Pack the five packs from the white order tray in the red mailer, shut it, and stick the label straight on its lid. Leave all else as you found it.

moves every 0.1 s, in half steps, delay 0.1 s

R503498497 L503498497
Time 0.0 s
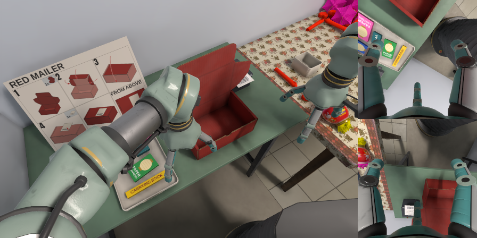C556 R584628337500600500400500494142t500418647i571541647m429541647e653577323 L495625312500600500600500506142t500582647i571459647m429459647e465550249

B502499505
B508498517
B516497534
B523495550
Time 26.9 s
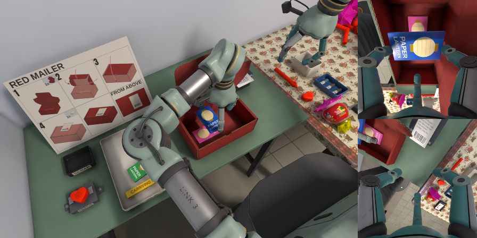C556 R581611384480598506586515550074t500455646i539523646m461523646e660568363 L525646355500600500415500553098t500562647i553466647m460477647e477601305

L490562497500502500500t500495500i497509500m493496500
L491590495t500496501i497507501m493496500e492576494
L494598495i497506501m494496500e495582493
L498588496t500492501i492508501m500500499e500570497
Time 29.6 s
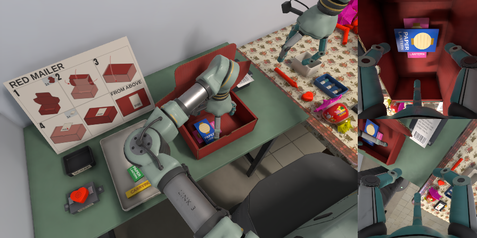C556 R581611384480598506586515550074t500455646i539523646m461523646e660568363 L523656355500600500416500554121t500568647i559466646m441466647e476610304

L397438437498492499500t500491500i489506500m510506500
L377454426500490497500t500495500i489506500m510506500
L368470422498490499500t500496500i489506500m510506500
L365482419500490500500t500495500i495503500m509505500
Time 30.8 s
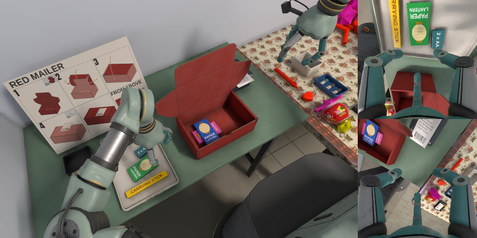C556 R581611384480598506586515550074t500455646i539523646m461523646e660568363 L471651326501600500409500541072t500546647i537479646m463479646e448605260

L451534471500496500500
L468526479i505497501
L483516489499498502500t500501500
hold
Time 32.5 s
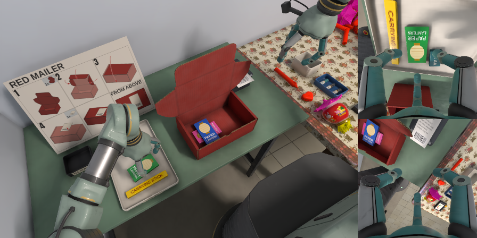C556 R581611384480598506586515550074t500455646i539523646m461523646e660568363 L461658320500600500408500539073t500545646i539478647m462478646e446608252

L504562498502502501500
L503560500t500496500i496502500m504502500
L501544498t500488500i489506500m510506500
L501526498t500488500m510506500
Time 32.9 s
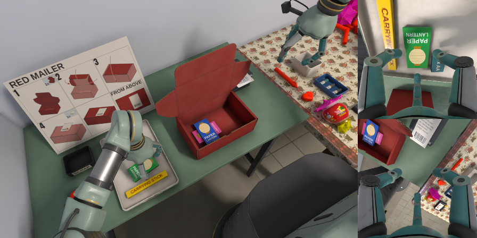C556 R581611384480598506586515550074t500455646i539523646m461523646e660568363 L461666320500600500408500539072t500544647i538478647m462478646e446612251

Lt500498499i496502499m503502499
Lt500496498i492506497m506503498
Lt500495498i491507497m507504498
Lt500493498m508504498
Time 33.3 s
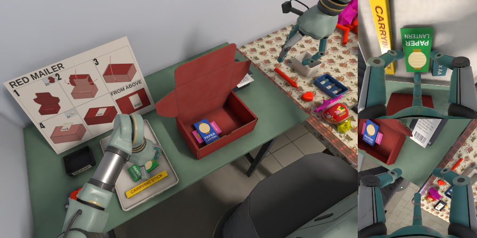C556 R581611384480598506586515550074t500455646i539523646m461523646e660568363 L461669320500600501408499539061t500539646i533480646m468482646e446614251

Lt500492499i490507498m509505498
Li489508497m510505498
L504500498
L513484503
L528462513498502499500
L557432528498506499500t500491498i489509497
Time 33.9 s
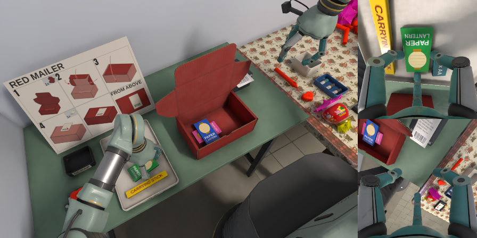C556 R581611384480598506586515550074t500455646i539523646m461523646e660568363 L461669320500600501408499539059t500538646i533480646m469482646e446614251

L583412544500508500500t500493499i492505499m506503499
L607400555500510500500t500492498i493506498m504502499
L621404564500510500500t500491498i492507497m503503499
L630414569500510500500
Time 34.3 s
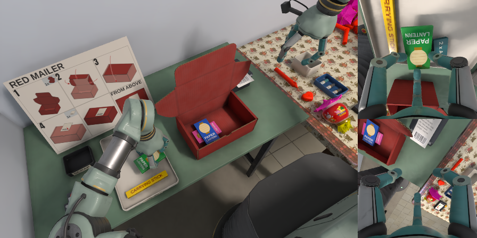C556 R581611384480598506586514550074t500455646i539523646m461523646e660568363 L471658326500600501409500542045t500534646i526482646m479487644e448609260

L636426571500510500500
L640442575500508500500
L642458573500508500500
L636476571500508500500
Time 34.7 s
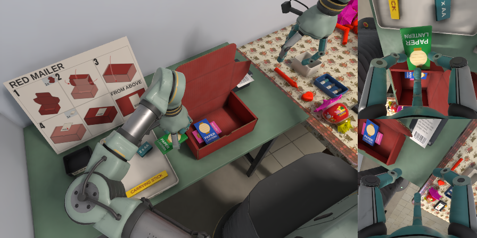C556 R581611384480598506586515550074t500455646i539523646m461523646e660568363 L491646337500600500412500547043t500534646i526481646m480489643e455602278

L625490565501508498500
L606502557501508498500
L589512546
L563512533500504500500t500503502i505498503m492495503
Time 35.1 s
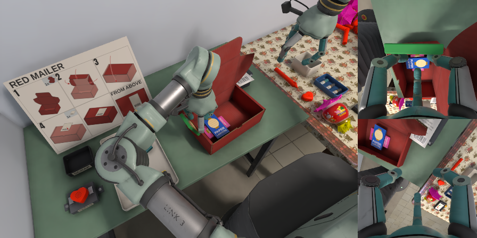C556 R581611384480598506586515550074t500455646i539523646m461523646e660568363 L511643348500600500414500551036t500529645i522486644m480489643e467599295

L545510521
L525504510
L512502504503502500500
hold
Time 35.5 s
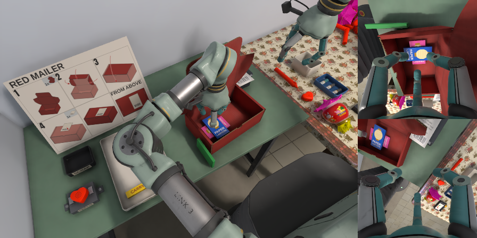C556 R581611384480598506586515550074t500455646i539523646m461523646e660568363 L519645352500600500415500552044t500531646i526485646m474485646e473600302

hold
hold
L495488491499514502500t500504500i504498500m497498500
L491478482495530503500t500513500i511493500m489493500
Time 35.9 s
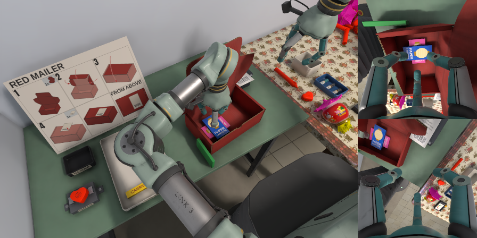C556 R581611384480598506586515550074t500455646i539523646m461523646e660568363 L520646353500600501415499553047t500532647i527485647m473485646e473601302

L487468472492548507500t500516500i514492500m486492500
L486462463489562507500
L487460456488570508500
L488462452488574508500
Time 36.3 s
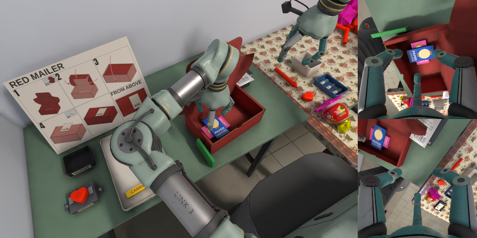C556 R581611384480598506586515550074t500455646i539523646m461523646e660568363 L519643351498600498424499565072t500545647i538478647m462478646e473595300

L489464447488574508500
L491468444488574508500
L492474440487574507500
L493478438487574507500
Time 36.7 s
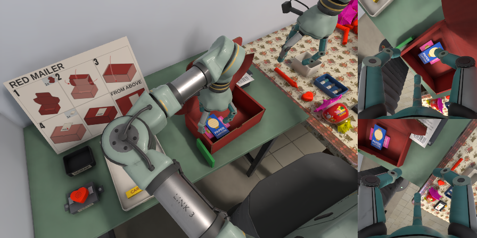C556 R581611384480598506586515550074t500455646i539523646m461523646e660568363 L517638344492600494454501589080t500548647i541476647m458476646e472586297

L496484438487574507500
L497490436488574508500
L499496435488574508500
L499502435488574508500e492480481
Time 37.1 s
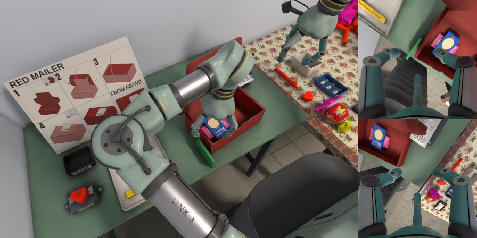C556 R581611384480598506586515550074t500455646i539523646m461523646e660568363 L516634334484598492497507600080t500548647i541476647m458476646e471580293

L497510436488574508500e493488484
L496518441488574508500e491494485
L494528447488574508500e492498488
L494538454488574508500e491506492
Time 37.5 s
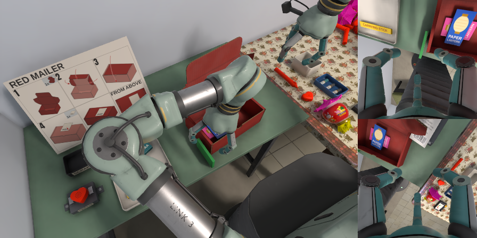C556 R581611384480598506586515550074t500455646i539523646m461523646e660568363 L515635325478597494530513594080t500548647i541476647m458476646e469577290

L491546467487576507500
L489552478487574507500
L485554493487574507500
L485554503488570508500
